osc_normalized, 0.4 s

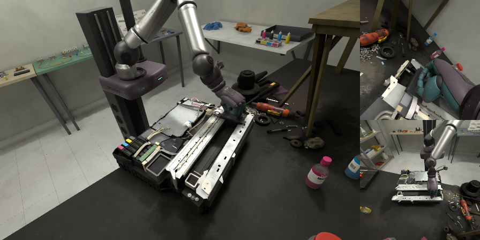R 580 58 116, 4 1 -100, 99 13 4, 0, tips 18 39 105, 19 52 107, 7 44 69, -10 41 62, -21 40 56. Base. Camera 804 -498 583, -53 57 -63, 78 61 -11

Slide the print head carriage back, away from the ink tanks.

[-0.005, 0.097, 0.000, 0.000, 0.000, 0.000, 1.00, 0.000, 0.000, 0.000, 0.000, 0.000, 0.000, 0.000, 0.000, 0.000, 0.000, 0.000, 0.000, 0.000, 0.000, 0.000, 0.000, 0.000, 0.000]
